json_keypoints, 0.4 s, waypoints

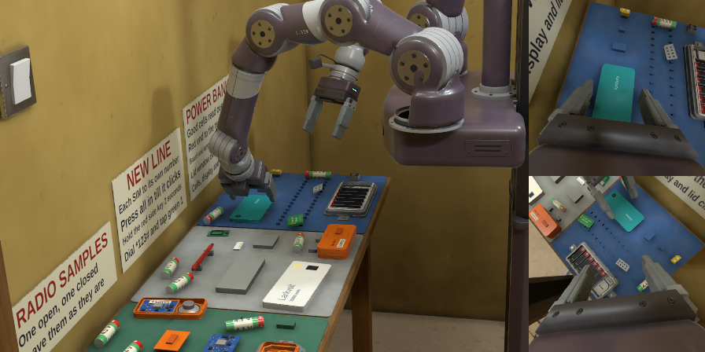R 323 -244 148, 30 46 -83, 82 -57 -2, 86. L 463 -100 41, -1 -69 -72, -100 3 -1, 81. Base. Camera -24 1703 729, 23 -92 -33, -97 -23 -6
{"right": {"points": [286.1, -299.3, 248.3, 279.0, -213.9, 149.0, 366.1, -274.1, 147.4]}, "left": {"points": [464.5, -16.8, 127.1, 412.2, -98.4, 40.0, 513.6, -101.5, 41.2]}, "base": [0.0, 0.0, 0.000]}

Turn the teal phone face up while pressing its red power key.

{"right": {"points": [285.9, -299.2, 248.2, 278.8, -213.8, 148.9, 365.8, -274.1, 147.3]}, "left": {"points": [464.0, -17.6, 123.7, 411.8, -99.3, 36.8, 513.1, -102.5, 38.0]}, "base": [-0.1, 0.0, 0.000]}
